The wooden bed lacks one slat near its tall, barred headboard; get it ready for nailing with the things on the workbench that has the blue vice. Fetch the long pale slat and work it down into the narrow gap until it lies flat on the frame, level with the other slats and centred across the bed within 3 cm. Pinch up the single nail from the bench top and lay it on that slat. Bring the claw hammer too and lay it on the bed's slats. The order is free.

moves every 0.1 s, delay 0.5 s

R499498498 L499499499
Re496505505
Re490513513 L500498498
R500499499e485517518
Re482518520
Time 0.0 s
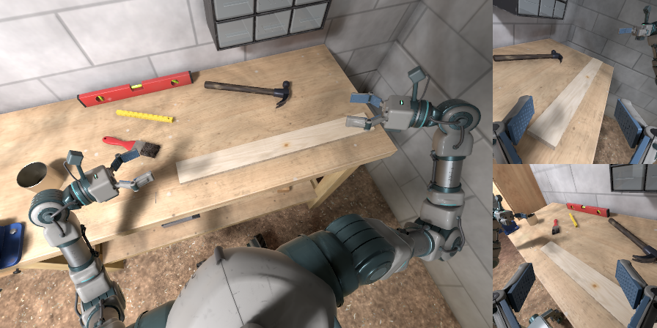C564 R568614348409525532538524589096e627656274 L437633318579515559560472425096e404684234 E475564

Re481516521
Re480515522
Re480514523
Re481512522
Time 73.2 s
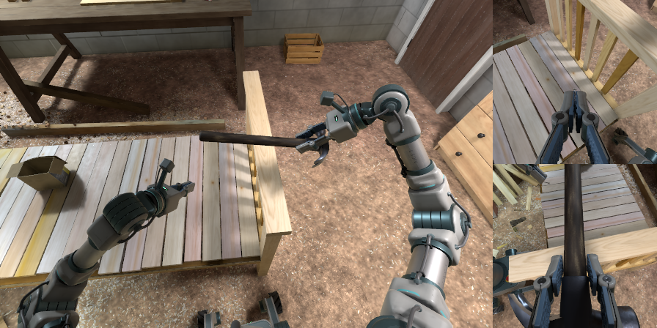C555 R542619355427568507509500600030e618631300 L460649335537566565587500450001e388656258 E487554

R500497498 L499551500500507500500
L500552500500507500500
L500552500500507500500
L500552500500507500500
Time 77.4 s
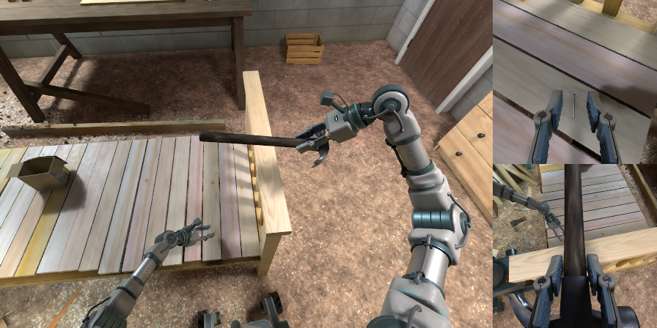C555 R542619355427568507509500600030e618631300 L460753338561568540555500416050e406682246 E487554

L494449498
L495453499
L496460499
L497472498
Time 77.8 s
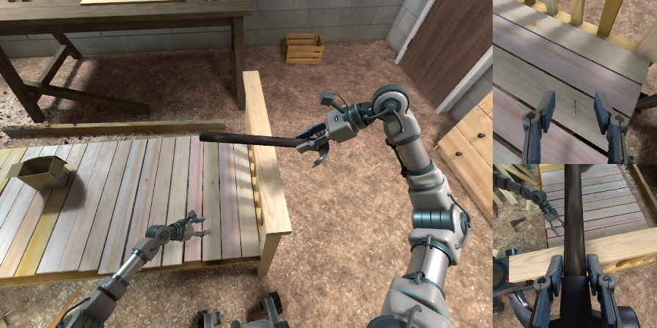C555 R542619355427568507509500600030e618631300 L458736338561568540555500416050e397677245 E487554

L498482498
L499491499
hold
L500498499
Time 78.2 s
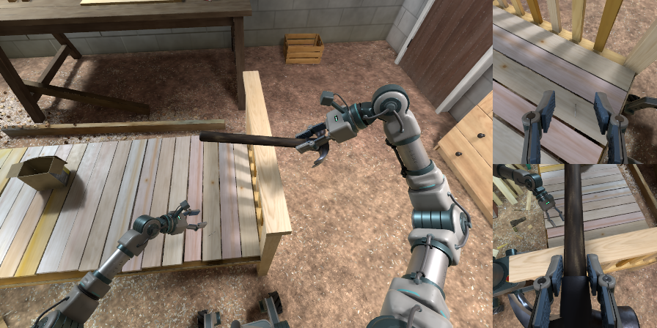C555 R542619355427568507509500600030e618631300 L456716337561568540555500417050e389669244 E487554

hold
L500498498501500500500 B500500501
B501502507
L499499499 B503507520
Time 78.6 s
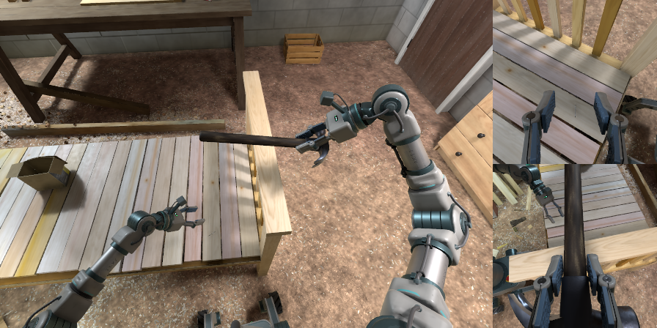C555 R542619355427568507509500600030e618631300 L455709337561568540555499416050e386666244 E487554

B505512535
B507517547
B509520558
B510523566
B510524572
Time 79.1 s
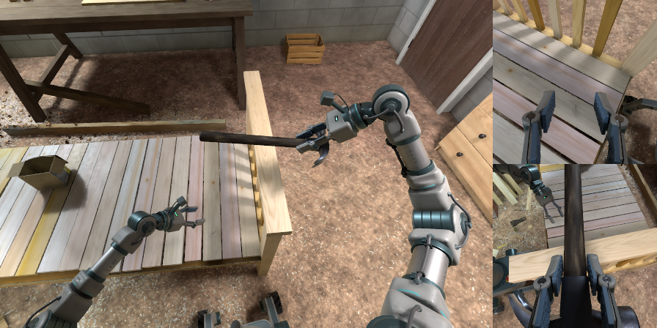C555 R542619355427568507509500600030e617631300 L455709337561568540555500416050e386666244 E487554

B510525574
B510525573
B510523569
B509520562
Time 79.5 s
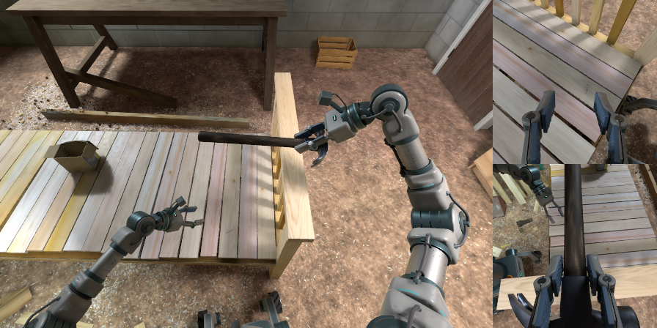C555 R540619355427568507509500600030e615631300 L454709337561568540555500416050e384666243 E487554

B507517552
B505514540
B504509526
B502504512
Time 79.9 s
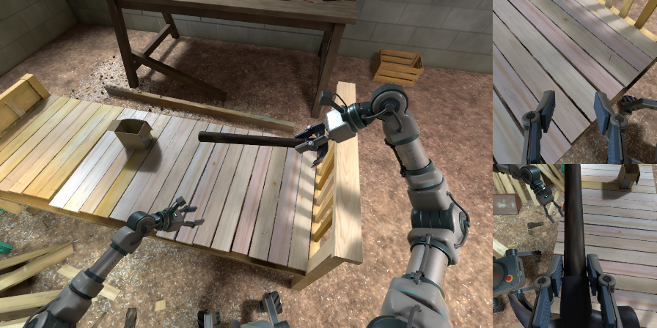C555 R541619355427568507509500600030e617631300 L455709337561568540555500416050e386666243 E487554

B503499509
B507496518
B513494533
B519493547
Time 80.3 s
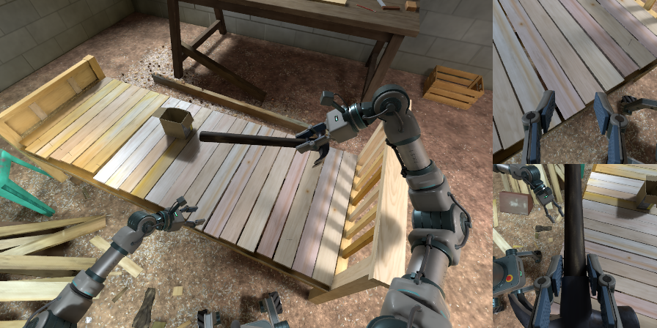C555 R542619355427568507509500600030e619631300 L456709337562568540555500416050e388666244 E487554

B524492558
B527490566
B529489571
B530489574
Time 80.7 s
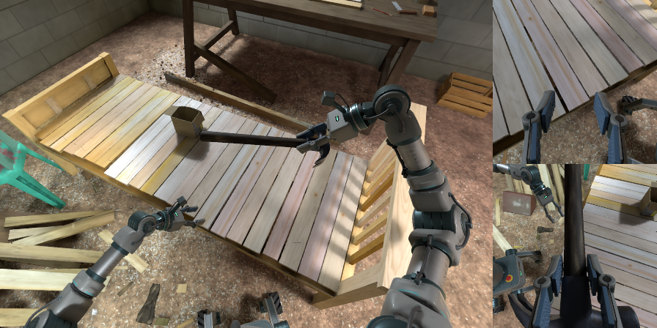C555 R542618355427568507509500600030e619631301 L456709338561568540555500416050e387666245 E487554

B529489572
B527490567
B525492560
B521494549
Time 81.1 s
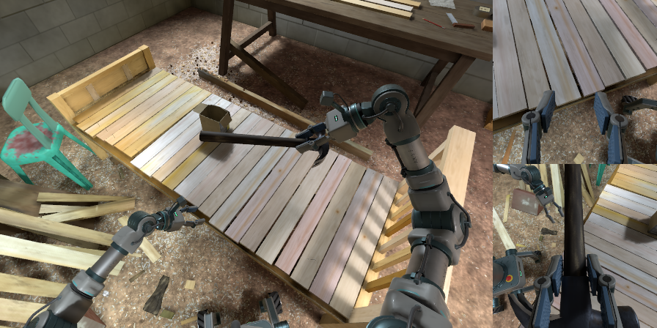C555 R542619355427568507509500600030e618631300 L455709337561568540555500416050e386666244 E487554

B516495536
B509496521
hold
hold
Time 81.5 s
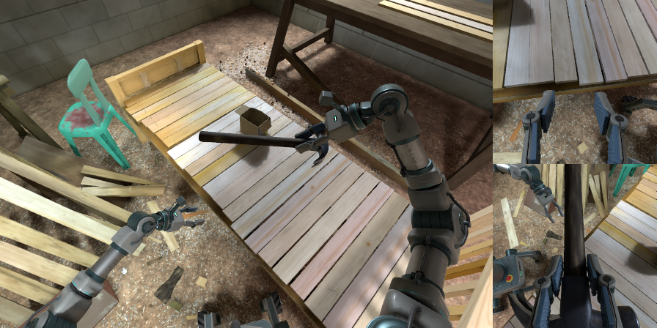C555 R540619355427568507509500600030e615631300 L454709337561568540555500416050e384666243 E487554

hold
hold
hold
hold
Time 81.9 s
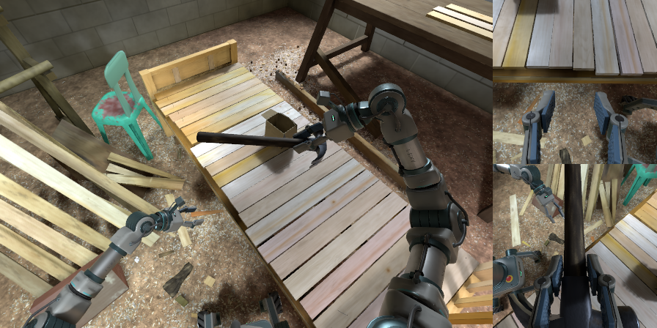C555 R540619354427568507509500600030e616631300 L454710337562568540555500416050e385666242 E487554

hold
R500503498
R501511499500501500500
R503523499500502500500
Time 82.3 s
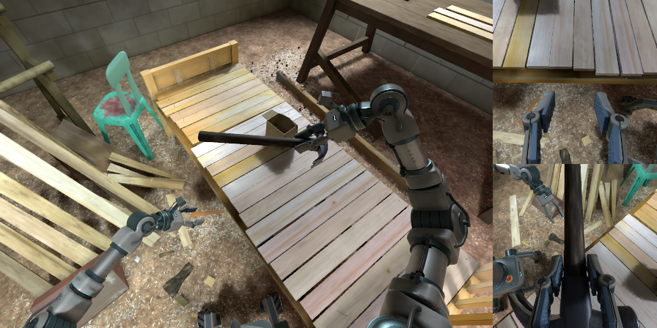C555 R540619355427568507509500600030e616631301 L454709337561568540555500416050e385666244 E487554

R505533500500503500500
R506543500500504499500
R506549500500505499500
R506552500500505499500
